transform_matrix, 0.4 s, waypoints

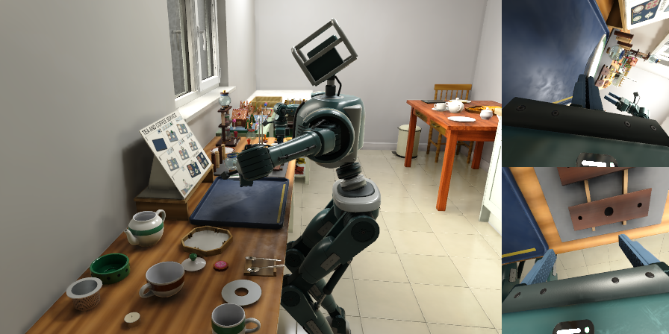R 240 -421 872, 0 0 -100, 0 -100 0, 110. L 363 23 879, 25 -79 -56, 16 -53 83, 3. Base. Camera 119 1418 1411, 14 -94 -33, -99 -14 -2
right matrix: 1.000 0.000 0.000 0.240 0.000 -1.000 0.001 -0.421 0.000 -0.001 -1.000 0.872; gripper: 0.110
left matrix: 0.956 0.161 0.246 0.363 0.294 -0.533 -0.794 0.023 0.003 0.831 -0.557 0.879; gripper: 0.003
base: 0.000 0.000 0.000

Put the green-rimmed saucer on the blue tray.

left matrix: 0.999 0.015 0.036 0.297 0.039 -0.505 -0.862 -0.054 0.005 0.863 -0.506 0.826; gripper: 0.000
